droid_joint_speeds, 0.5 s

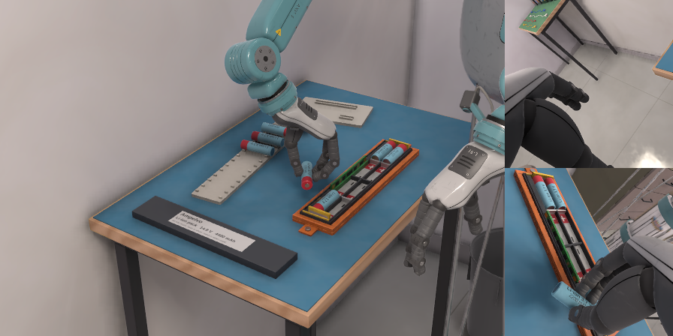R joints 8 56 -43 84 -98 76 51, 215 -377 58, 6 -7 -100, -74 67 -9, 13, tips 15 32 125, 22 59 126, 4 61 125. L joints 5 6 -65 104 -28 -84 65, 282 -25 134, 0 0 -100, -100 0 0, 96, tips 15 12 123, 21 -106 124, 4 -106 125. Torso joints 489. Base. Camera 957 497 736, -50 -70 -51, -80 60 -3

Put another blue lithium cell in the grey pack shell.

[-0.25, -0.02, 0.10, 0.33, -0.09, -0.45, 0.87, 1.00, 0.001, 0.001, -0.002, 0.000, 0.000, 0.000, 0.000, 0.000, 0.000, 0.00, 0.00, 0.00, 0.00, 0.00, 0.00, 0.00, 0.00, 0.000, 0.000, 0.000, 0.000, 0.000, 0.000, 0.000, 0.000, 0.000, 0.000, 0.000, 0.000, 0.000]
